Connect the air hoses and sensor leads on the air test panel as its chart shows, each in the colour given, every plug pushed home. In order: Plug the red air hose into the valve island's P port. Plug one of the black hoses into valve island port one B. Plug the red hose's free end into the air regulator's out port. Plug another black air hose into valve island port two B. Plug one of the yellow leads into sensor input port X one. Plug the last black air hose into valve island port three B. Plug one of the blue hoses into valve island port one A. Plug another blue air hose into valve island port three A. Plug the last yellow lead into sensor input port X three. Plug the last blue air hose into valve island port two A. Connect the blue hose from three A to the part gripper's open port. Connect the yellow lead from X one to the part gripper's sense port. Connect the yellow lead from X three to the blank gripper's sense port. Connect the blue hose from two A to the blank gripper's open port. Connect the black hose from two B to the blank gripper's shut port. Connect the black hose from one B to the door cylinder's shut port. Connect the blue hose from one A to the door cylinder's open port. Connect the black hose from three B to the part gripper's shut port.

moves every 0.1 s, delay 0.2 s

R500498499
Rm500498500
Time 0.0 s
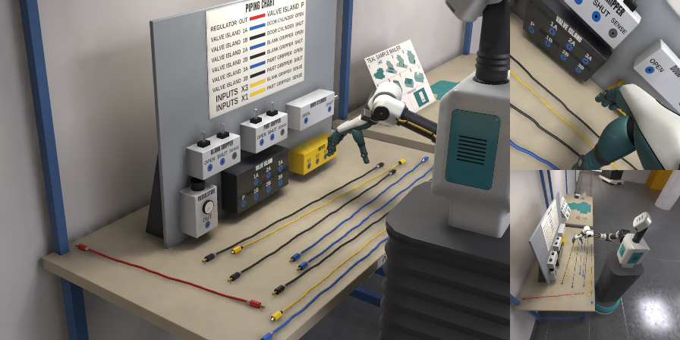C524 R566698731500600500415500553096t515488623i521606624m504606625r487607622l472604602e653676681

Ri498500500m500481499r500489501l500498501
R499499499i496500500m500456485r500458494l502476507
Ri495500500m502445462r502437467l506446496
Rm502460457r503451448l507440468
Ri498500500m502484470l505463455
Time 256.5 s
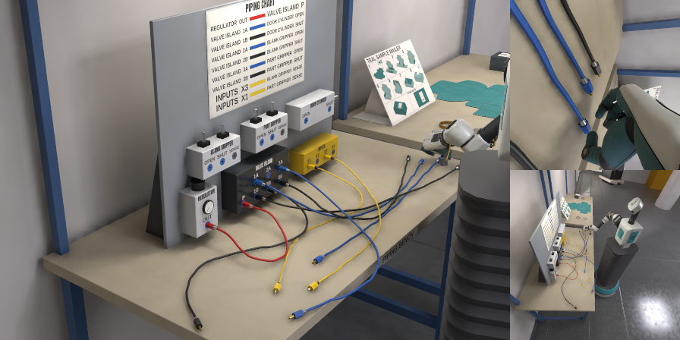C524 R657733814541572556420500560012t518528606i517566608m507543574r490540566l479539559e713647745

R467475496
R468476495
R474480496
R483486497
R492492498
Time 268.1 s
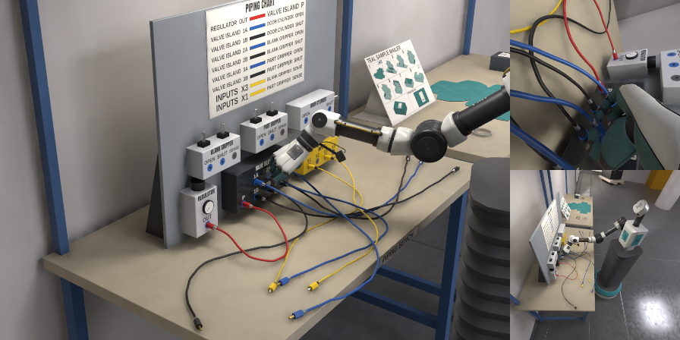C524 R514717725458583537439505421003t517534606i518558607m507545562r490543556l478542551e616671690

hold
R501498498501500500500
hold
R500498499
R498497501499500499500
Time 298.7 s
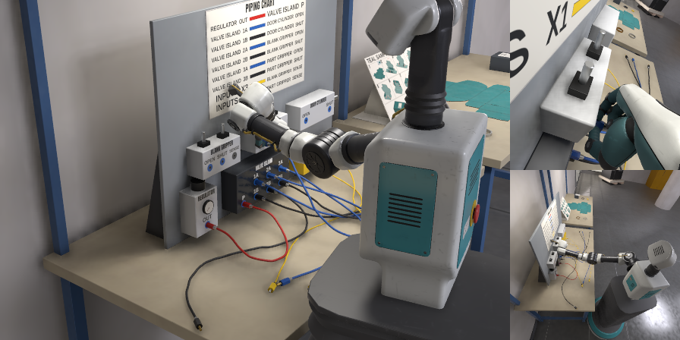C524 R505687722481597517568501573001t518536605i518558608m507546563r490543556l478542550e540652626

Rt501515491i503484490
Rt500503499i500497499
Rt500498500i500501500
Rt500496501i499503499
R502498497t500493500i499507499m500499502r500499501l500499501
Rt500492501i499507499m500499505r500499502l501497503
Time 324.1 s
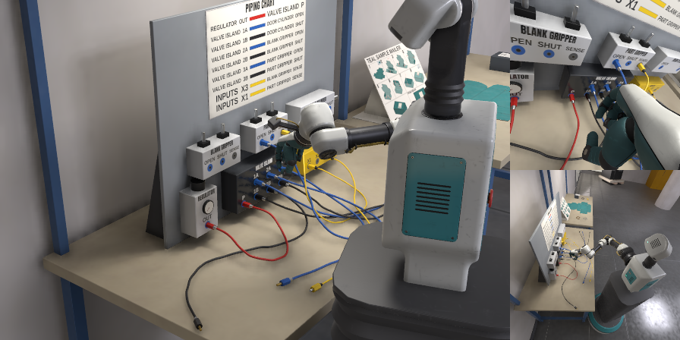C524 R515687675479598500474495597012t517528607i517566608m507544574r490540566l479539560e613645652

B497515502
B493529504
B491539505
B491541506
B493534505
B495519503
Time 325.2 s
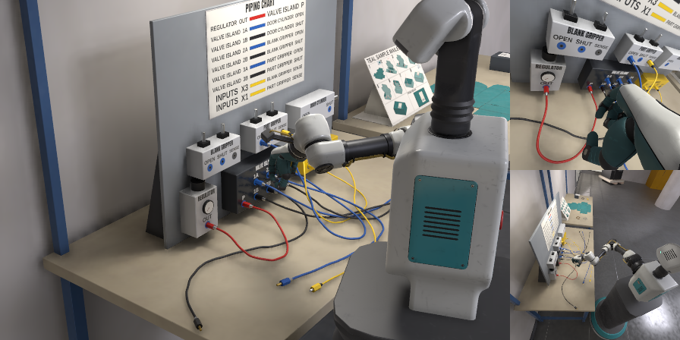C524 R510687654479598499473495596012t517528607i517566608m507544574r490540566l479539560e609645634

hold
hold
hold
hold
R499500500
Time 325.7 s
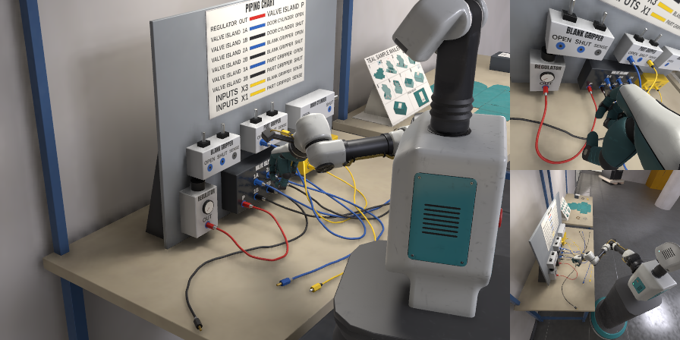C524 R510686654479598499473495596012t517528607i517566608m507544574r490540566l479539560e609645634

hold
R498501497e497527490
R495506494
R494515488
R495523482500498500500
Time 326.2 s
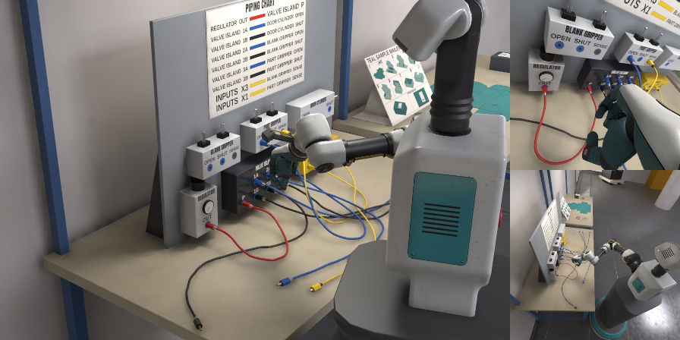C524 R511687654479598500472495596012t517528607i517566608m507544574r490540566l479539560e609647633

R501530476499496501500
R508535472498494502500
R518538470498491503500
R527538468498489503500
R532536467497488504500
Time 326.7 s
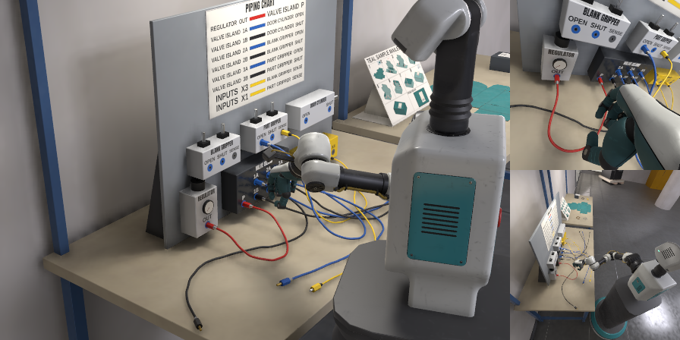C524 R510698646478597497468496595012t517528607i517566608m507544574r490540566l479539560e608673616

R532534467496488504500
R532534467495487504500
R532535466495487503500
R530534468495487503500
R526530473496490503500
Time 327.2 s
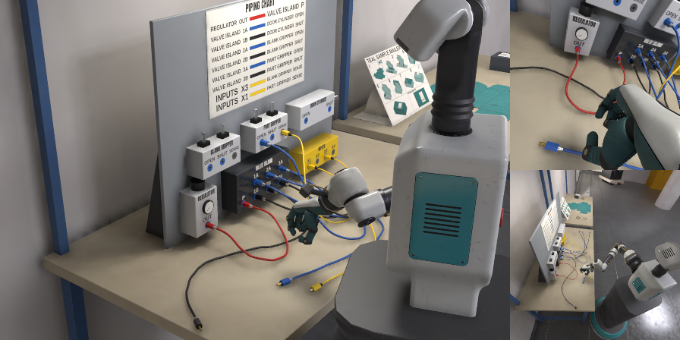C524 R525716631473596488452497587012t517528607i517566608m507544574r490540566l479539560e628651622

R521522479498491502500
R515516484498494501500
R507509491499496501500
R501505496
hold
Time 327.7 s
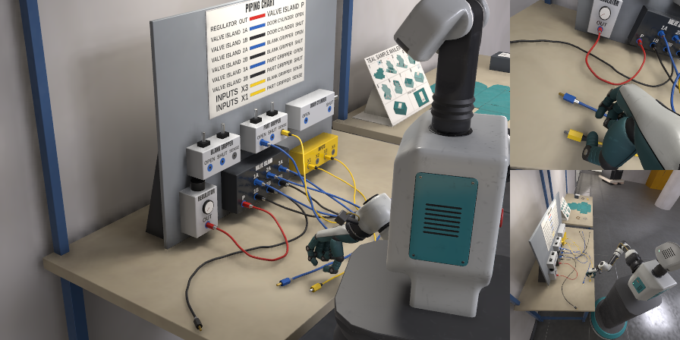C524 R538728619472594478438499578012t517528607i517566608m507544574r490540566l479539560e639650614

R498499499
hold
hold
R497504498500499499500
R494509496500498499500
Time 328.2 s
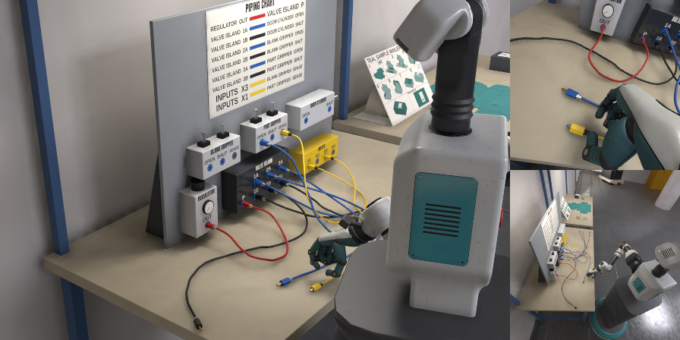C524 R538730618472593478436499577012t517528607i517566608m507544574r490540566l479539560e640651612

R490515493500496500500
R488518491500495500500
R490518492500496500500
R493516494500497499500
R496512497
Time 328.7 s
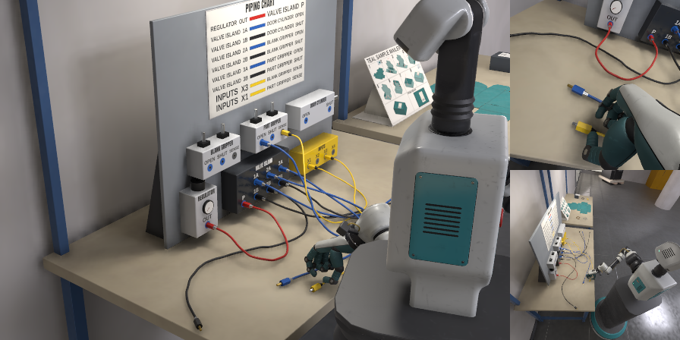C524 R536735616473593476433500574012t517528607i517566608m507544574r490540566l479539560e641665599

R497508498
R498504499
hold
hold
Rt501504500i501495500
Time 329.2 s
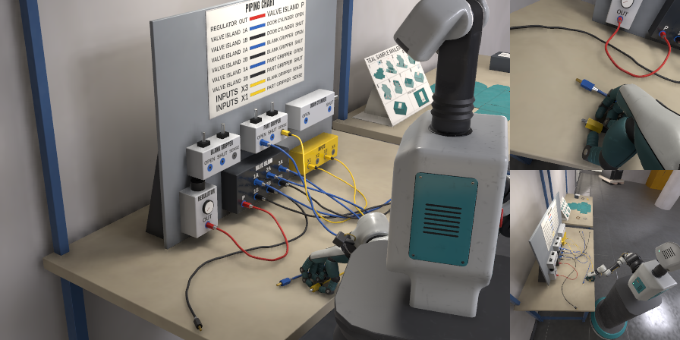C524 R534740615474593475431500573011t517528606i517566608m507544574r490540566l479539560e638672591

Rt501504501
hold
Rt500502501i500496501
Ri500496501
Rt500498500i499500500
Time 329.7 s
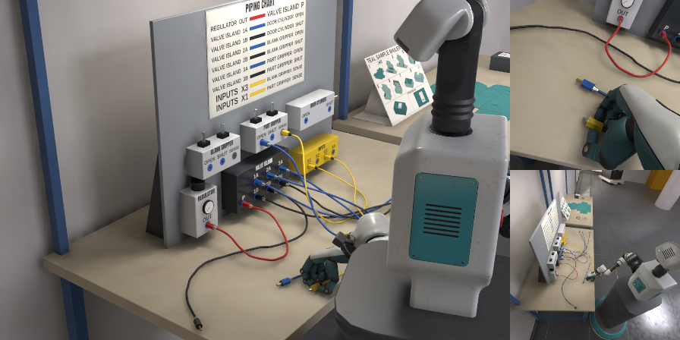C524 R534740615474593475431500573006t518532606i518561607m507544574r490540566l479539560e638673591

Rt500508496i501492495m500500499r500500499l500501499
Rt502518490i504484489m500500497r500500497l500500497
Rt503524486i505479486
Rm500500497r500500497l501500497
Rt502523487i504480488m500500497r500500497
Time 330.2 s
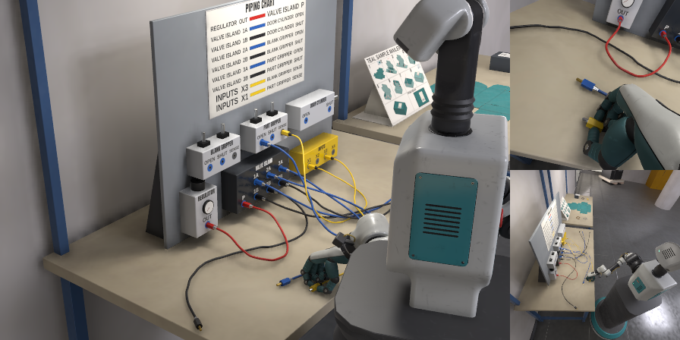C524 R534740615474593475431500573002t518534604i519558605m507544572r490540564l479539558e638673590

Rm500500497l501501498
Rm500500497r500500497l500500498
Ri504479486m500500497l500500498
Rt503522486m500500497r499500497l500500498
hold
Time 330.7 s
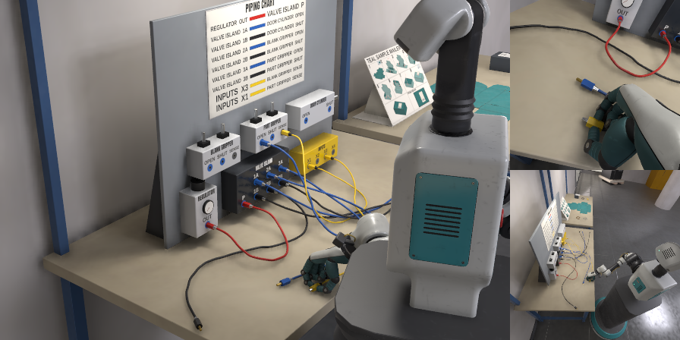C524 R534740615474593475431500573001t518535605i519558606m507544567r491540560l479539554e638673590

R499498500m500501498r500501498l500501498
R499494500
R499487500500501500500
R498480501500503500500t502519488i504481488m500500498r499501499l500501499
R497473504500506500500t501515491i502485492m500501497r499501498
R495467508500509500500t501511494i502489495l500501499
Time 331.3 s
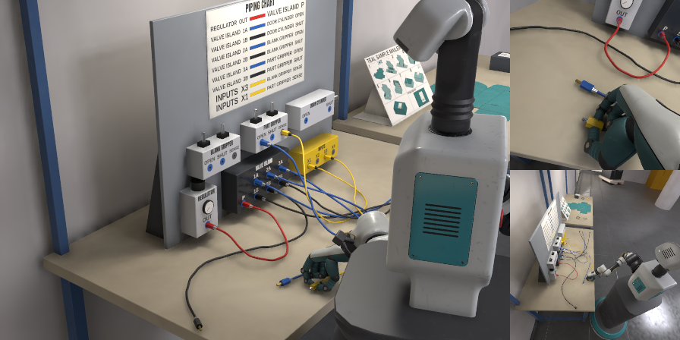C524 R534738615474593475432500573001t518535605i519558606m507545564r491541557l479540551e639671592

R492464513500513499500t501509495i501490496r500502499l500501499
R488464519500517499500i500490495m500500501l500501500
R485466526500520499500t502513492i502488493
R483469531501521499500t502516491i503485492
R482473535501522499500t503518489i503483490m500499501
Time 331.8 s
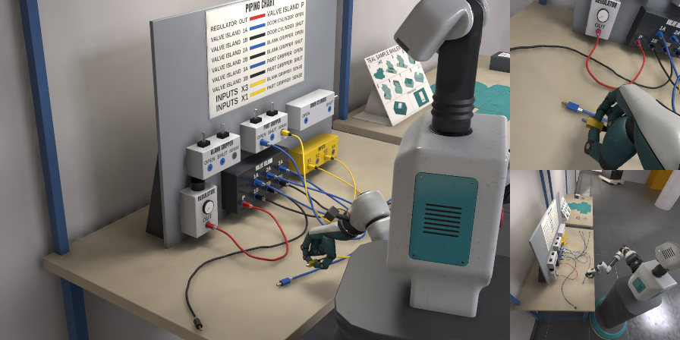C524 R532724620471594480445501584002t518534606i518558607m507546561r490543555l478542550e637658609

R481475537501522499500t504520487i500482488
R481477538500522499500t505522485i504480486
R480477539500521498500t504523484i505479485
R480477538500521498500t504525484i505477485r500500501
R480477538501521498500
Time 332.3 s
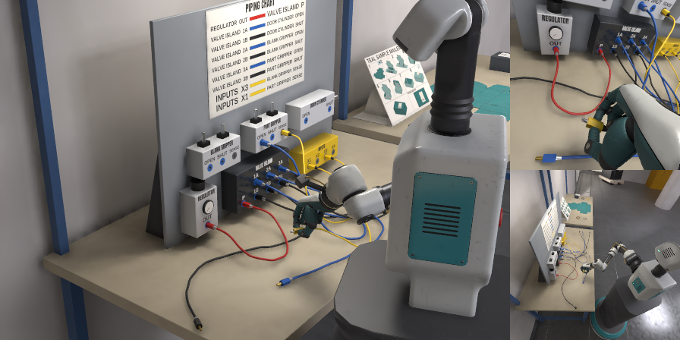C524 R524711638467594491478501597001t518535605i519558607m507545562r490543555l478542550e625654622

R481478538501522499500
R480478538501522499500
R480477539501522499500
R480477538501521498500
R480477538501521498500
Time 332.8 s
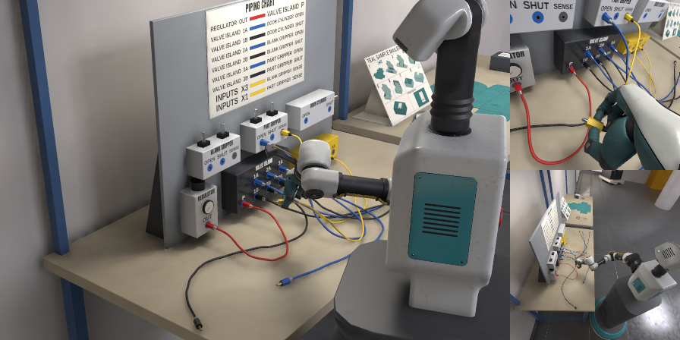C524 R515701657468595503513502599001t518535606i518557608m507545562r490543556l478542550e604676615

R480478538500521499500
R480479538501521499500
R481481536501519499500
R480485531501515498500
R479489528501512499500
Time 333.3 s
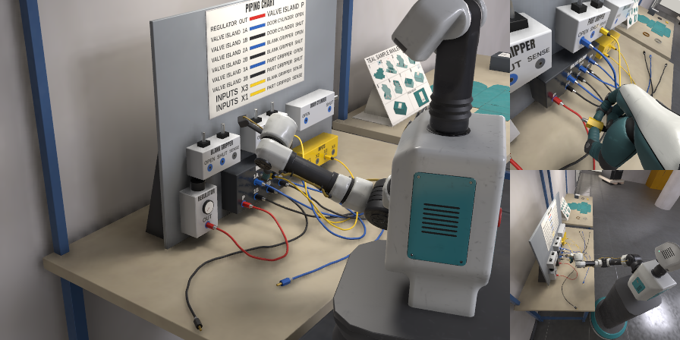C524 R505691676472595512546502589001t518535606i518557608m507545562r490543556l478542550e572679613

R478496523501507499500
R479500520502504500500
R481503515
R484503512
R489501508
